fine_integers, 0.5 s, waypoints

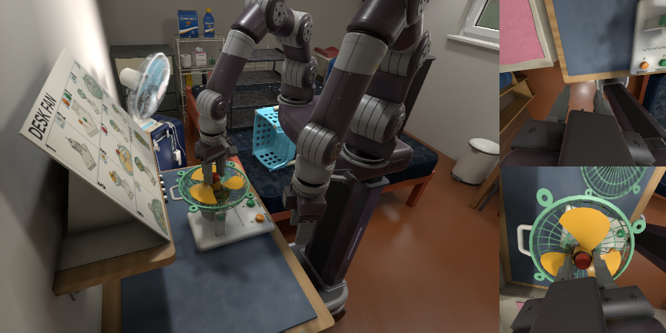R 429 13 243, -1 -1 -100, -90 -44 1, 39. L 319 311 283, -1 0 -100, -31 -95 1, 45. Base. Camera 605 650 754, -34 -74 -58, -93 37 6
42883,1259,24285,26630,-16505,-48,3901,31911,31111,28328,30984,-4916,-110,4476,0,0,0

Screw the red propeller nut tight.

42893,1280,24278,31353,-203,-79,3900,31926,31093,28329,30991,-4916,-114,4476,-2,-2,-5
